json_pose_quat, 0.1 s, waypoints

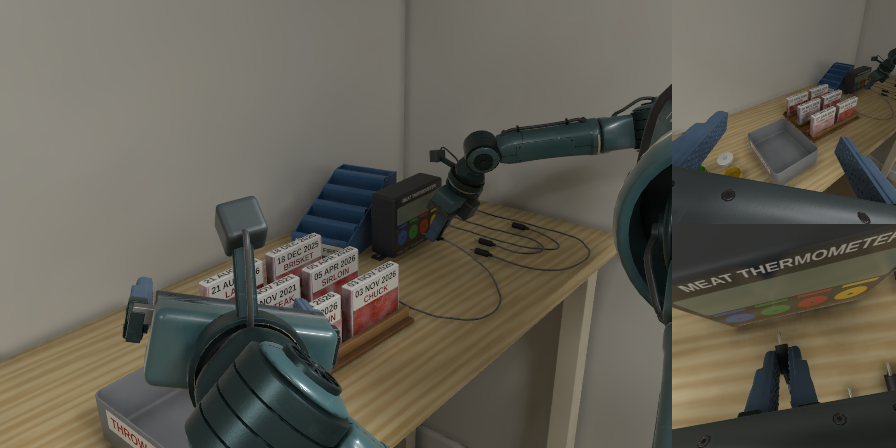R 578 -368 52, 44 -6 -89, -14 -99 0, 11. L 365 467 358, 73 -65 -22, -68 -67 -28, 110. Base. Camera 35 808 620, 51 -77 -39, -84 -54 -3
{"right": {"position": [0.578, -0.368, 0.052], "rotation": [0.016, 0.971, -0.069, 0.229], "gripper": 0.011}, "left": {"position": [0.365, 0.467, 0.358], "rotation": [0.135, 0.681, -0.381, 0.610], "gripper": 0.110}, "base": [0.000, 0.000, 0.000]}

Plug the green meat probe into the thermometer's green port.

{"right": {"position": [0.589, -0.369, 0.050], "rotation": [0.017, 0.970, -0.069, 0.231], "gripper": 0.000}, "left": {"position": [0.365, 0.467, 0.357]}}
